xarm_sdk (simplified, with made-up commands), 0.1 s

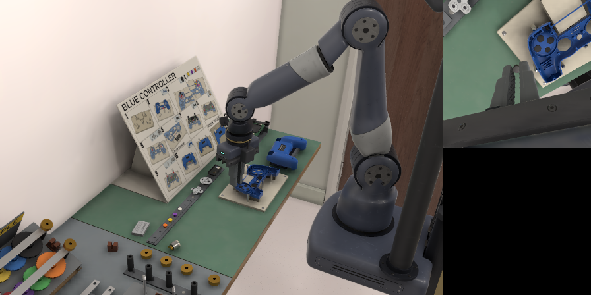R 386 119 75, 0 0 -100, -35 -94 0, 9. Base. Camera -60 1180 858, 36 -78 -51, -90 -44 4
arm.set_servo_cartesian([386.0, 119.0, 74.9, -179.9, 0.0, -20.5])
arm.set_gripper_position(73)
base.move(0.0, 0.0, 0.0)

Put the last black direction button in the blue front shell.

arm.set_servo_cartesian([371.2, 84.3, 74.7, -180.6, 0.4, -21.0])
arm.set_gripper_position(52)
base.move(-0.1, 0.2, 0.0)
